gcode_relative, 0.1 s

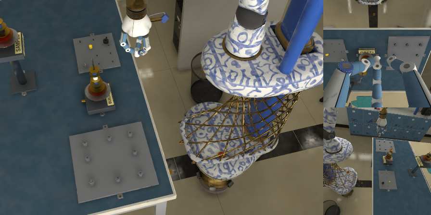R 503 92 1129, 1 0 -100, 48 88 1, 13, tips 0 -14 146, 13 7 146, -14 7 146. Base. Camera 658 949 2028, -16 -55 -82, -97 24 3

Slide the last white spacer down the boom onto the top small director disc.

G91 G1 X7.0 Y-3.8 Z-0.4 A0.0 B0.0 C0.0 S0.0
